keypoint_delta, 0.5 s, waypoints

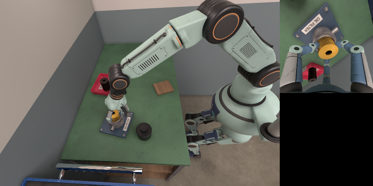R -165 574 329, -27 96 -5, -95 -27 -15, 47, tips 0 -29 145, 29 18 146, -27 17 145. Base. Camera 671, -5 78 62, 100 6 0

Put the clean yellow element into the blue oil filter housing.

R498513500487496498515505502t500531484i461476476m536479477 B500500500
